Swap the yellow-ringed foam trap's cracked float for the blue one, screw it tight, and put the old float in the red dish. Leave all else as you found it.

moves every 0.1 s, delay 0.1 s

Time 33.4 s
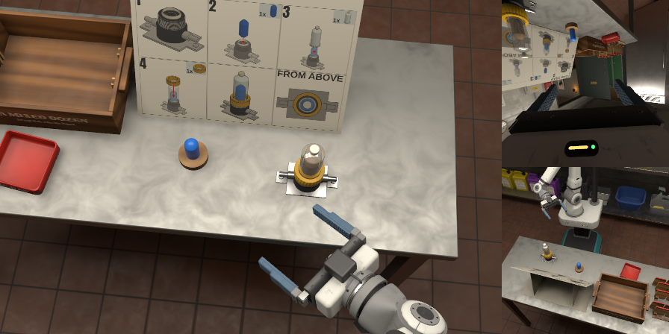C568 R514738317431528566430496428110e505670220

hold
R500498500
R500494500e500494500
R500489500e501488501
R500484500e501482501
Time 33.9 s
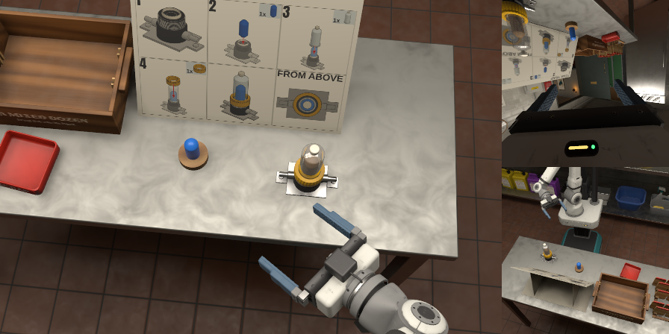C568 R514735317431528566430496428110e505668220

R500480500e500480500
R500475500e498479498
R500474500e498480497
R500477500e499480499
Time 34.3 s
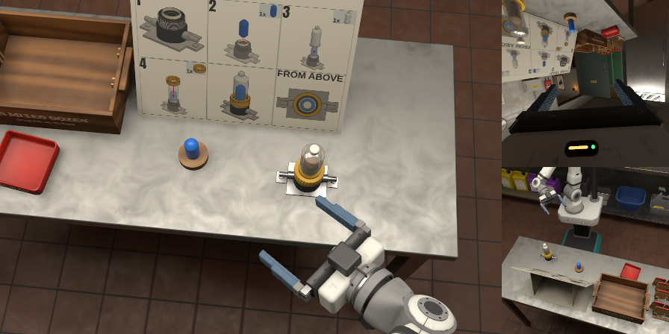C568 R514726317431528566430496428110e504661220

R500479500e500480500
R500479500e500480500
R500480500e500479500
R500480500e501479501
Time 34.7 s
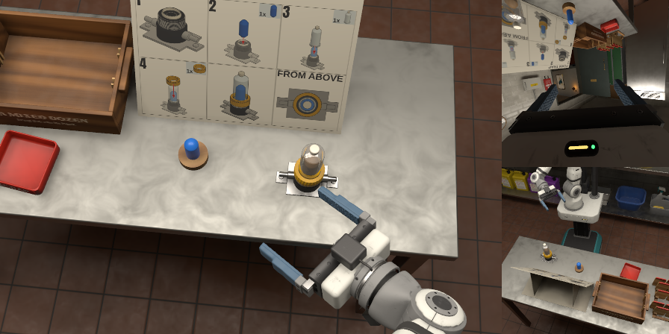C568 R514717317431528566430496428110e504652219

R500479500e500479500
R500479500e500479500
R500479500e500479500
R500479500e500479500
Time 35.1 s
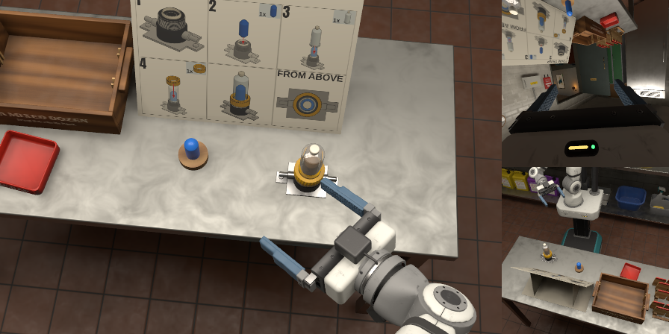C568 R514706317431528566430496428110e504641219

R500479500e500479500
R500479500e500479500
R500480500e500479500
R500480500e500479500
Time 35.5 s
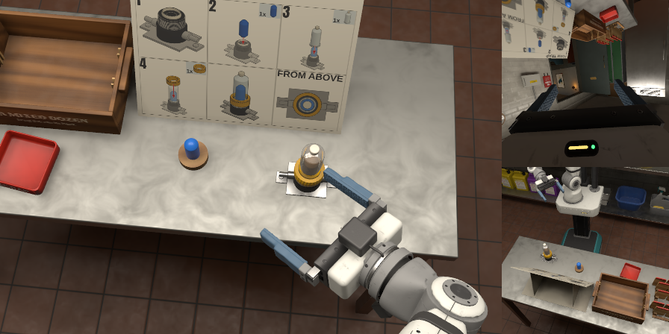C568 R514698317431528566430496428110e504634219

R500479500e500479500
R500480500e501479501
R500484500e503479503
R500490500e503483504
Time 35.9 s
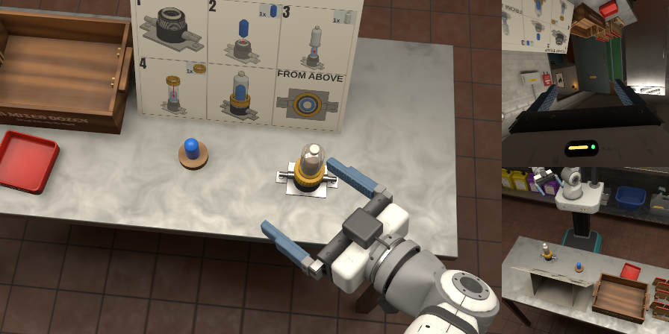C568 R514690317431528566430496428110e504625219

R500495500
hold
R500499500
hold
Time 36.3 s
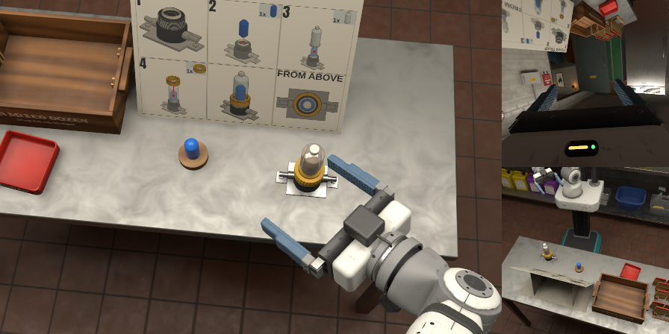C568 R514688317431528566430496428110e505621220

hold
R504501505501502497500
R509502512503504493500
R517504523506508486500
R525506532508511480500
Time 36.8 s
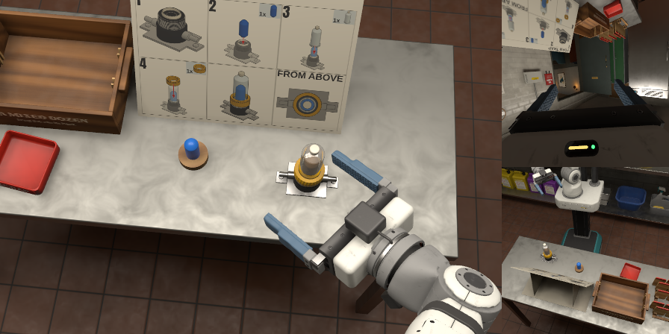C568 R516688320434530569428501430110e505621220

R535506538508514473500
R543507541507517469500
R548507539505518467500
R550508535501518466500
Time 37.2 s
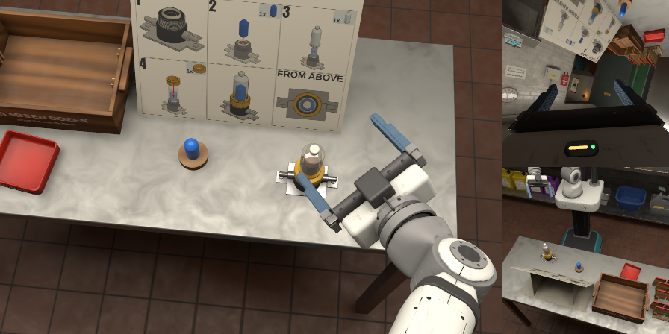C568 R530691336462541583423537447110e508620221

R549510528496517465500
R546512521492516467500
R535511513490513474500
R523510506490510481500
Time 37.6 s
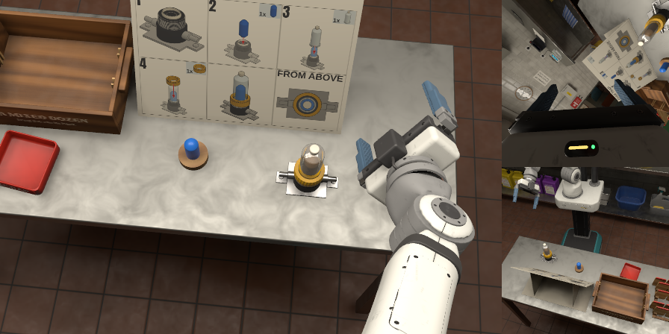C568 R551695348507551585440570462110e512620226

R518508504491508484500
R517508503490507485500
R519513503485508481500
R519518503479509477500
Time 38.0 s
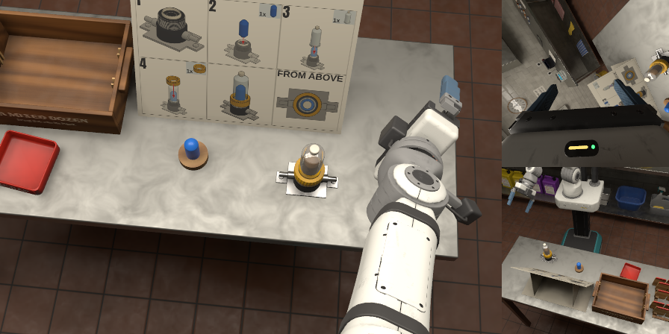C568 R561700351535559573457579457110e515620234

R510524502474508476500
R500529501470506477500
R487535502468502480500
R476540504468500483500
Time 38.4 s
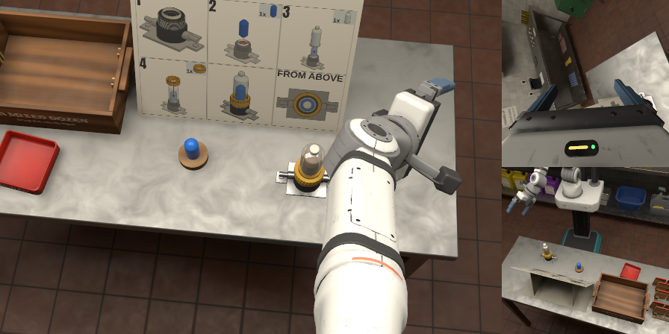C568 R564711352563565543478568430110e517623254

R468543507471498486500
R463544510475495489500
R462545511480494492500
R463545511484493494500
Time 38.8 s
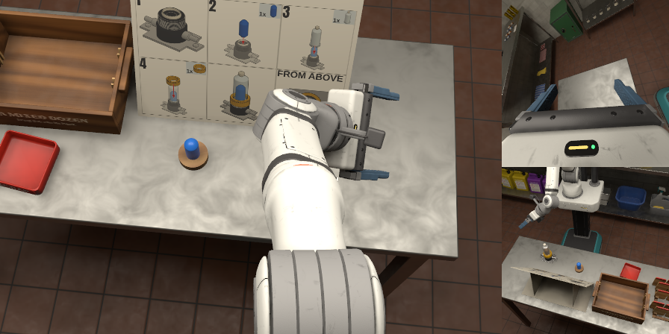C568 R550730356574564519493537407110e510632279

R463546512487493496500
R463547511489492498500
R464548508491492498500
R465549505491492498500
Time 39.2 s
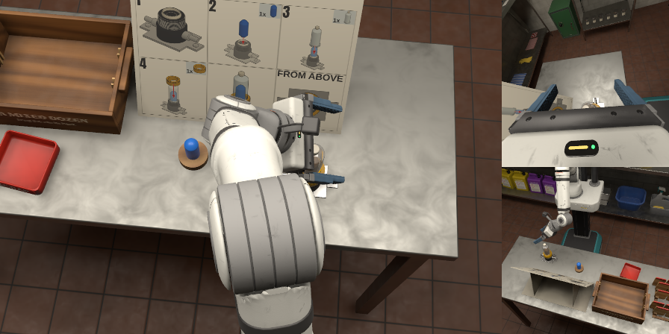C568 R534750361577563515505518402110e499645296

R466549501491492498500
R469549498492493499500
R475542496493494499500
R481533495494495499500
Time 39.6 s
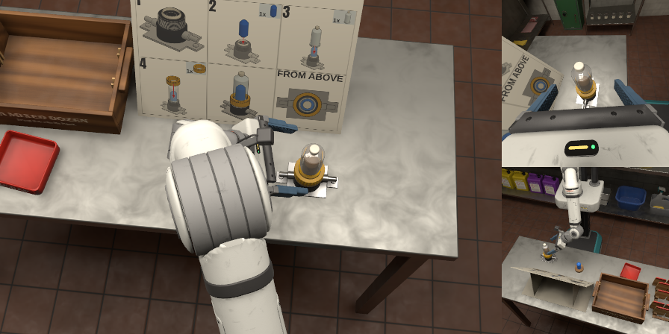C568 R521769362577562516515506401110e491656304

R489520497497497499500
R495509498499499500500
R498503499
R499501499
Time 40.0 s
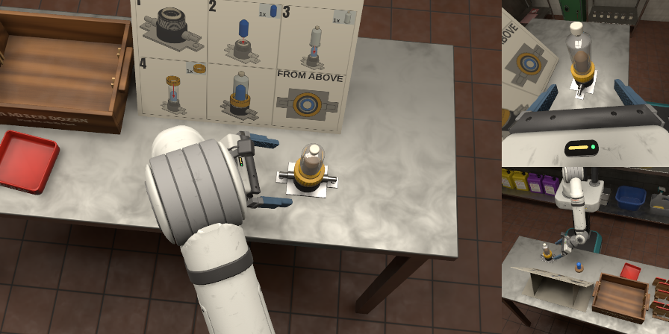C568 R515779360577561516520500402110e485663308

hold
hold
R505501502500501500494
R510504504499503500476
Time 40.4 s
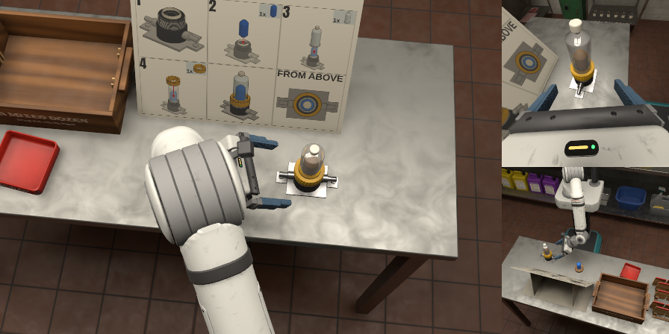C568 R515780360577562516520500402110e485663308

R519508506499506500500
R525511508500509500462
R527513507500510500500
R524512505500509500500
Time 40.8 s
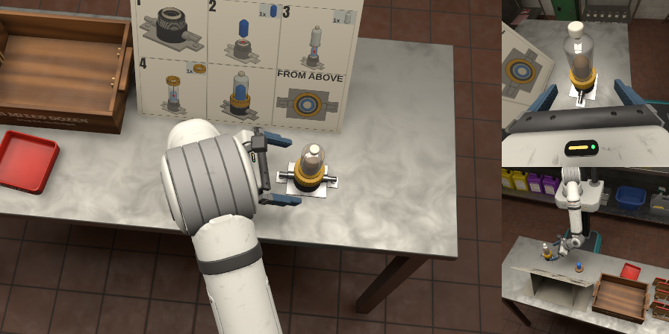C568 R522783363578562508511500401110e490667313

R518509502500507499500
R512506501500505499500
R506503500500503500500
hold
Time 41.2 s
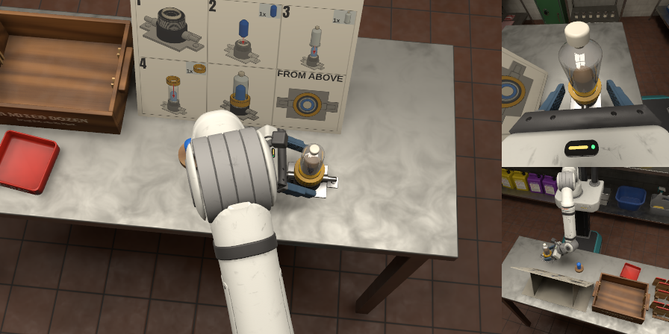C568 R531787364579561499499499400072e495673317

hold
R500499500500500500476
hold
R500500500
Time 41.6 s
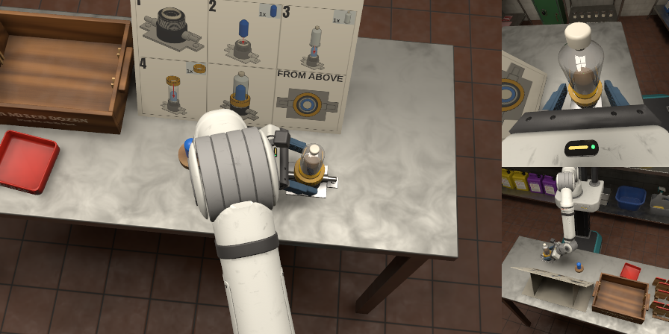C568 R531787364579562498498499400070e495673317

hold
hold
hold
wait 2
R500500501500494500500
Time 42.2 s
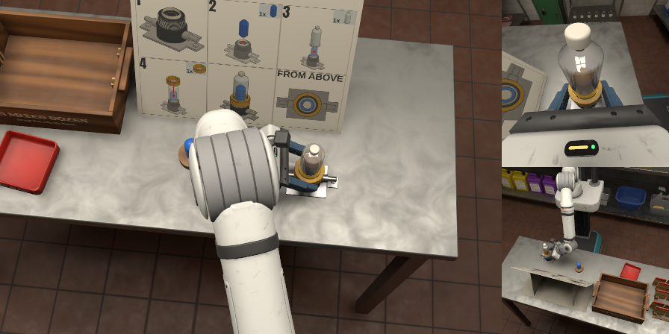C568 R531787364579561498498499400058e495673317

R501499502500487500500
R502499503501477500500
R502499504501468500500
R502498505500463500500
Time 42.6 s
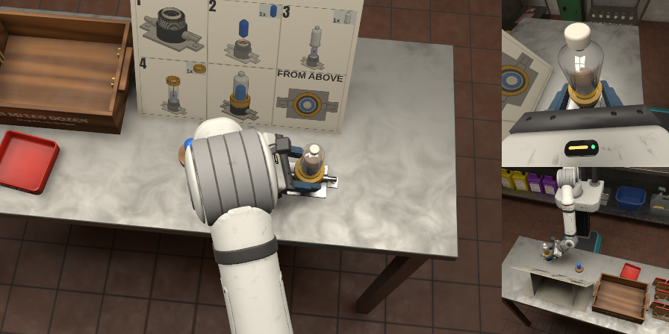C568 R531787365577561519525500403058e495669315

R501498504500462500500
R501498504500463501500
R501498504500464501500
R500498504500464500500
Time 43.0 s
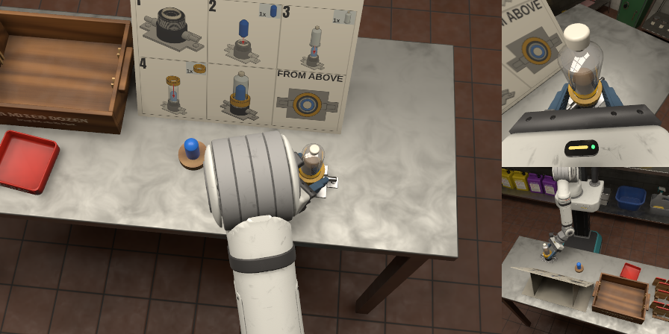C568 R530787366549562562578500438058e504661311

R500499504500464500500
R499499504500463500500
R499499503500462500504
R498499503500462501500
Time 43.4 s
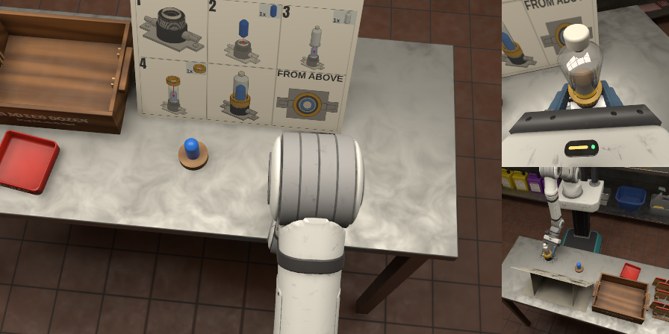C568 R529787366508562578600500490058e523660310

R498498503500463501500
R498498502501463501500
R498498502501464501500
R498498502501464501500
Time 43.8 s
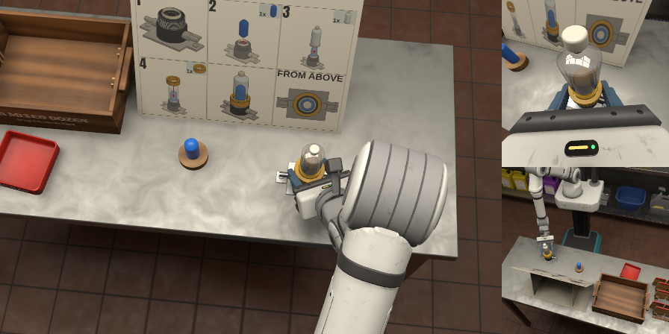C568 R527787366469562572592500539058e538660308

R497498501502463501500
R498498501502462501500
R498498501501463501500
R499498500501468500500
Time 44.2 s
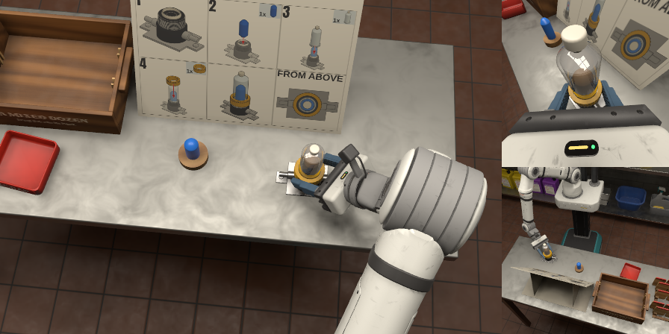C568 R526787365435562544556500583058e549665307

R500498501501477500500
R500498502501489501510
R501498503501502501500
R501498504501514500500
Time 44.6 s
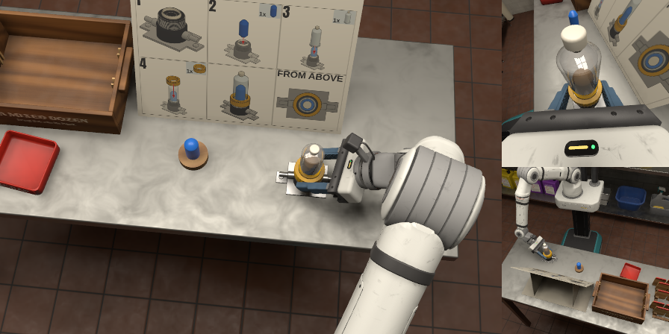C568 R526787365425562526533500595067e551670310

R501499503501526500500
R501499503500534500500
R502500502500538500500
R503500502500539499500
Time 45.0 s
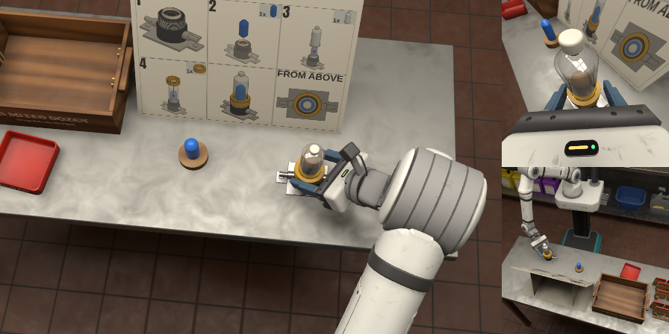C568 R527787366445561557572500570068e548664307

R504500502499538499500
R504500501499537499500
R504500501500538499500
R504500501501538499500
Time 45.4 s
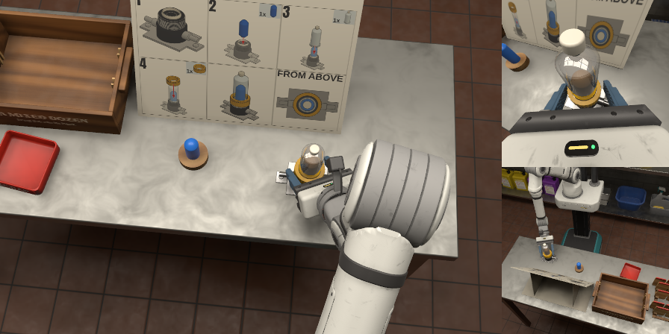C568 R528787367478562575596500528068e539660307

R504500501500538499500
R504499501500539499500
R503499500501539499500
R502499499501539499500
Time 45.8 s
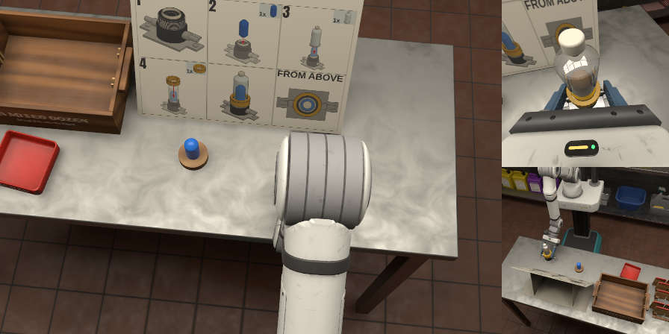C568 R530787367523562575596500471068e519659310

R502499499501538499500
R502499499500538499500
R502499499500538499500
R500499499501539500500
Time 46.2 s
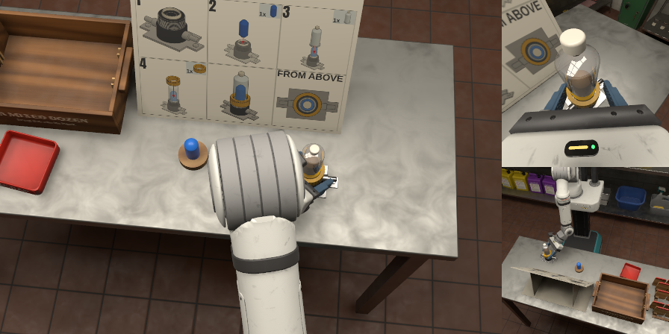C568 R531787366560562551565499424068e502661311

R500500499501539500500
R499500498500539500494
R499501497499532500500
R499501497500521500486
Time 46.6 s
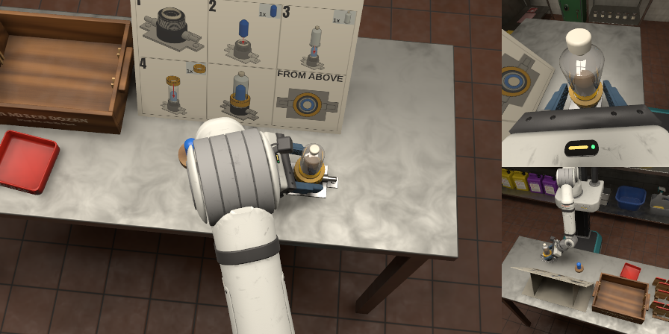C568 R531787365578562511514500401063e495669315

R500500498500508500500
R500499501500496500500
R501499502500482500500
R501499504500471500500
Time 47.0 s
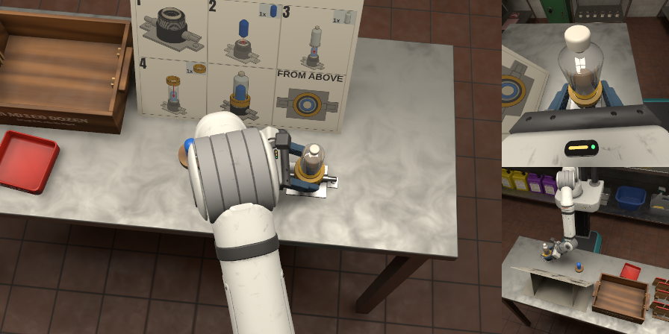C568 R531787364579562506508500400058e495672317

R501499504500464500500
R501498504500462500500
R500498504500462500500
R500499503499463500500
